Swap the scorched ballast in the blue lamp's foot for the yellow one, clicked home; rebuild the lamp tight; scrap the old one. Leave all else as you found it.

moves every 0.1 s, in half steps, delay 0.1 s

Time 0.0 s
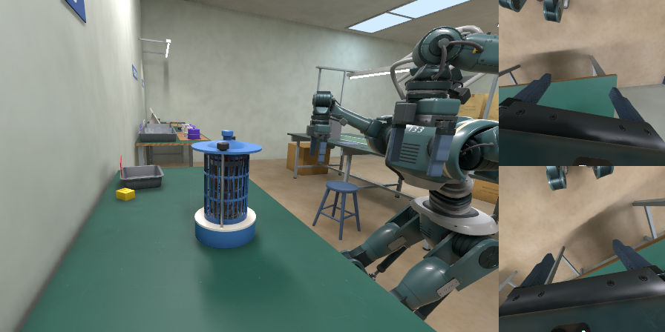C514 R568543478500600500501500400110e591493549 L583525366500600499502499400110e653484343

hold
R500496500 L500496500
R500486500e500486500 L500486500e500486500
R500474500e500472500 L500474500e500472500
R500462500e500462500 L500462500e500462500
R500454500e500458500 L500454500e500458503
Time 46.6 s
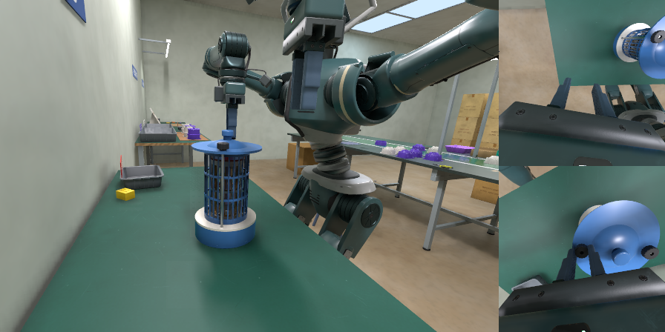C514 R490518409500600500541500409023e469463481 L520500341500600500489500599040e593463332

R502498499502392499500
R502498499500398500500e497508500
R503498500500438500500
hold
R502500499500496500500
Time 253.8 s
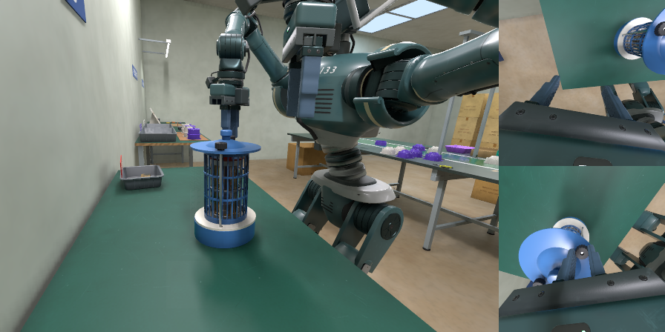C514 R489519409501600500552499585023e492429475 L519502341500600500497500600080e581476310

R496500498500502503511
hold
hold
hold
R501486502
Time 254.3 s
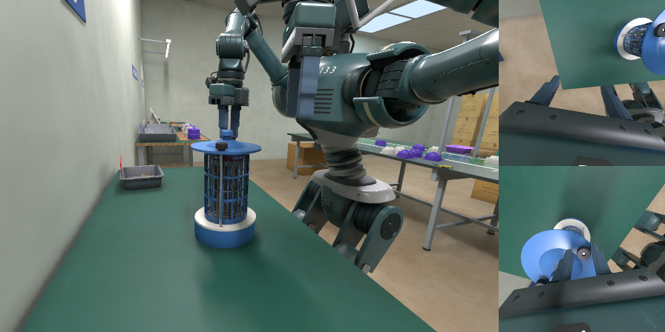C514 R489519409500600500553500585034e492429475 L519502341500600500498500600080e581476310

R500462503
R497442513
R492436532
R485442558
R481456582
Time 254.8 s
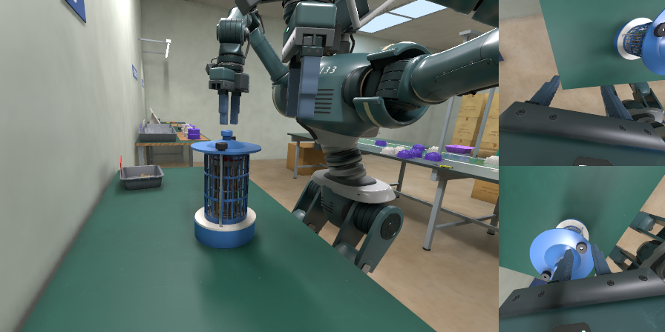C514 R488506414499600500553500585034e494424486 L519502341500600500497500600080e581476310

R481474595502500499540
R479486599502500499540e492516604
R478492600502500499540e480536612
R478498597500500500535e484544608
R481502585500500500500e493540590
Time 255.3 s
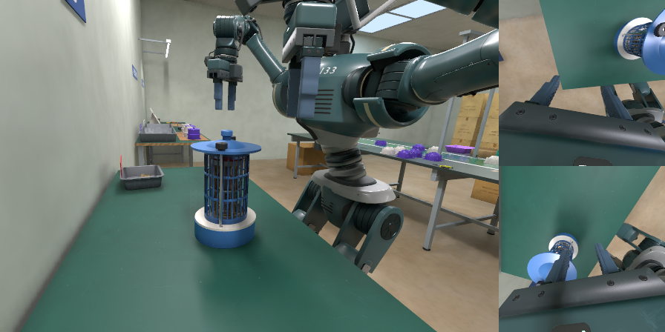C514 R482501439500600500553500585058e492430515 L519502341500600500497500600080e581476310

R486502565e494540569
R491502540e493530542
R495502517
hold
hold
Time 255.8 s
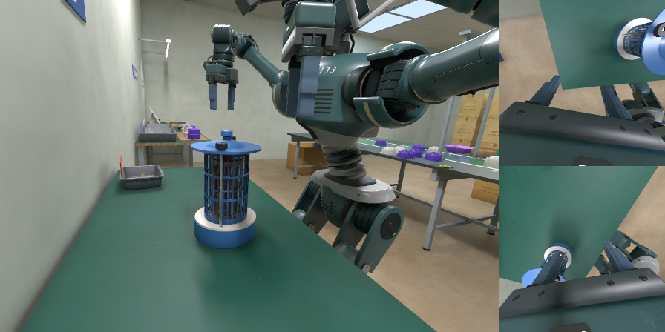C514 R479501452500600500553501585080e491436525 L519502341500600500498500600080e581476310

hold
hold
hold
hold
hold
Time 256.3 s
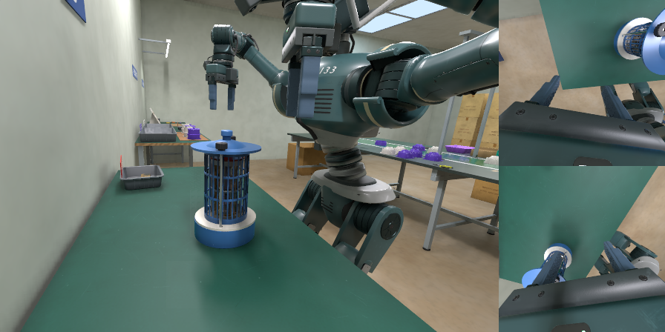C514 R479501452500600500553500585080e491436525 L519502341500600500497500600080e581476310

hold
hold
hold
hold
hold
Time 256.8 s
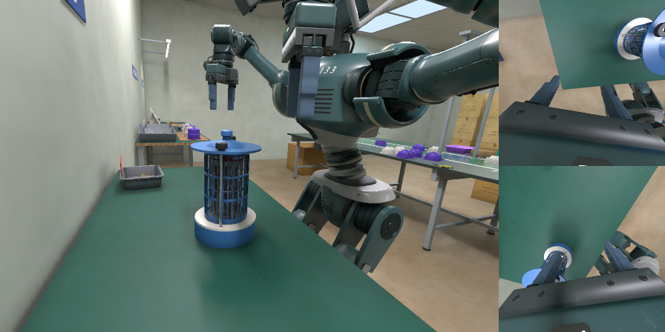C514 R479501452500600500553500585080e491436525 L519502341500600500497500600080e581476310

done
